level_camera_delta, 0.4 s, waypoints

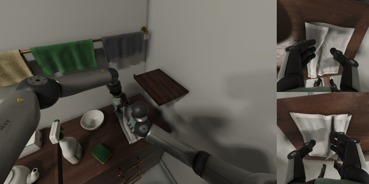R 0 621 377, -2 97 25, -87 10 -48, 40, tips 0 -30 145, 23 28 147, 0 28 147, -23 28 147. L -108 616 517, 12 98 13, 86 -17 48, 40, tips 0 30 145, 23 -28 146, 0 -28 147, -23 -28 146. Base. Head -8 42. Camera 706, 0 67 74, 100 0 0

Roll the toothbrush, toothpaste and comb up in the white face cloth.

R427513522489501487501t500500500i500500500m500500500r500500500 L458501495493503485501t500501500i500500500m500500500r500500500 B500500500
